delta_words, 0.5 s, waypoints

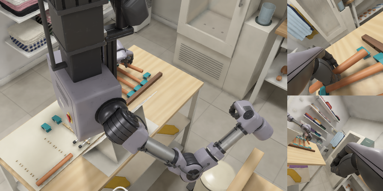R 466 1088 940, -9 87 49, -16 -50 85, 0, tips 14 40 124, 21 50 125, 5 50 124, -12 41 60, -27 39 55. L -29 1352 1546, 0 100 -1, -51 -1 -86, 18, tips 15 -30 124, 22 -64 125, 5 -63 125, -12 -43 55, -28 -40 51. Base. Camera 2231, 4 73 69, 100 -5 0

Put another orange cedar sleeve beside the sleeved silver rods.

R right 0 open 1t502504499i500498499m500499500r500500500l500500500 L right 19 down 44 away 45 tipaway 1 cw 9 close 15t501487496i499507498m500506498r500501501l500501500 B500500500
